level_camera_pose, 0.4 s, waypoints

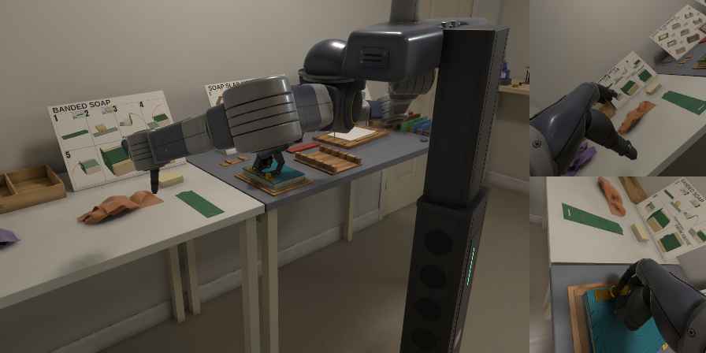R -1 547 1342, -5 100 0, -100 -5 4, 2, tips 11 35 105, 18 60 107, 7 45 63, -10 43 56, -22 42 50. L -276 360 952, -19 84 51, 30 55 -78, 96, tips 15 12 123, 21 -106 124, 4 -106 125, -13 -107 122, -28 -104 102. Base. Camera 583, -1 38 93, 100 2 0
R500637585495600500400495504002t500500500i500500500m500500500r500500500l500500500 L431590488481584551530555422096t500500500i500500500m500500500r500500500l500500500 B500500500

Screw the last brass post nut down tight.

R500637584495600499402495481012t502491500i500508500m500499503r500499502l500499501
